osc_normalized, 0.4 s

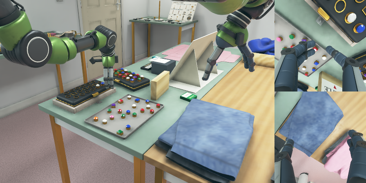R 723 -21 261, 19 6 -98, 91 -39 15, 126, tips 0 -75 146, 12 74 147, -12 74 147. L 562 460 89, -4 -8 -100, 59 81 -9, 25, tips 0 23 147, 12 -20 147, -12 -19 147. Camera 108 -409 503, 52 74 -42, 82 -57 -1

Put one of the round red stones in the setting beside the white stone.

[-0.001, -0.002, 0.000, 0.000, 0.000, 0.000, -1.00, 0.000, 0.000, 0.000, 0.000, 0.000, 0.000, 0.000, 0.000, 0.000, 0.237, -0.546, -0.016, 0.047, -0.057, -0.464, 0.62, 0.000, 0.000, 0.000, 0.000, 0.000, 0.000, 0.000, 0.000, 0.000]
